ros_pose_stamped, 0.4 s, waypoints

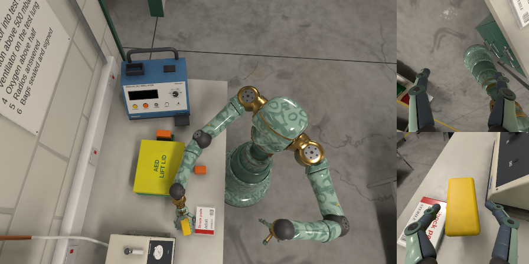R 586 40 94, 36 70 -62, 89 -46 0, 60, tips 0 -36 96, 0 35 97. L 349 273 208, 0 0 -100, 0 -100 0, 83, tips 0 50 96, 0 -49 97. Camera 575 101 1245, -26 -29 -92, -75 66 1
right_pose: {position: {x: 0.5858, y: 0.0401, z: 0.0938}, orientation: {x: -0.769, y: -0.468, z: -0.372, w: 0.226}}
right_gripper: {position: 0.0596}
right_thumb: {thumb_x: 0.0000, thumb_y: -0.0358, thumb_z: 0.0959}
right_index: {index_x: 0.0000, index_y: 0.0347, index_z: 0.0968}
left_pose: {position: {x: 0.3495, y: 0.2735, z: 0.2078}, orientation: {x: -1.000, y: 0.000, z: 0.001, w: 0.000}}
left_gripper: {position: 0.0832}
left_thumb: {thumb_x: 0.0000, thumb_y: 0.0497, thumb_z: 0.0964}
left_index: {index_x: 0.0000, index_y: -0.0493, index_z: 0.0967}

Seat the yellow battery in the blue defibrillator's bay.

right_pose: {position: {x: 0.5840, y: 0.0398, z: 0.0942}, orientation: {x: -0.769, y: -0.468, z: -0.372, w: 0.226}}
right_gripper: {position: 0.0599}
right_thumb: {thumb_x: 0.0000, thumb_y: -0.0359, thumb_z: 0.0959}
right_index: {index_x: 0.0000, index_y: 0.0344, index_z: 0.0968}
left_pose: {position: {x: 0.3496, y: 0.2736, z: 0.2076}, orientation: {x: -1.000, y: 0.000, z: 0.000, w: 0.001}}
